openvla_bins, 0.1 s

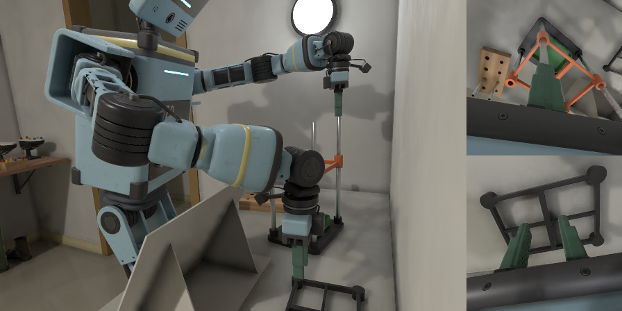R 137 223 584, 6 98 20, 38 -20 90, 36. L 335 -137 919, 6 98 17, -25 18 -95, 0. Base. Camera 1176, -6 -98 -19

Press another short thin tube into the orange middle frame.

128 128 128 128 128 128 83 128 125 128 128 128 128 1 128 128 128
